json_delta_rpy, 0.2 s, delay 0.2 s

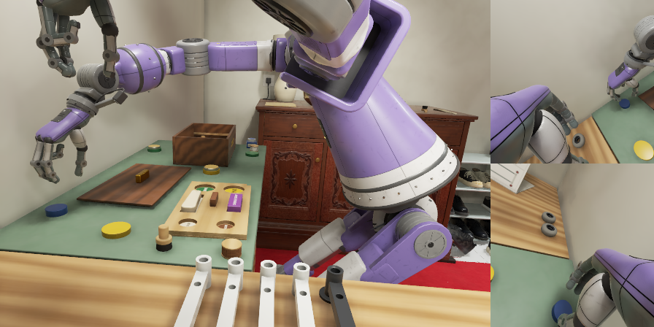R 595 135 852, -2 0 -100, 50 86 -1, 38, tips 15 20 124, 24 73 125, 6 73 125, -10 40 65. L 441 298 1072, 0 0 -100, -100 2 0, 45, tips 15 -9 125, 21 -71 127, 4 -67 126, -10 -40 66. Base. Camera 170 769 1072, 6 -96 -27, -100 -8 4

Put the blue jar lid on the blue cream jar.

{"right": {"position": {"x": 1.3, "y": -0.1, "z": 0.1}, "rotation": {"roll": 0.0, "pitch": 0.1, "yaw": -0.4}}, "left": {"grip": 0.46}}
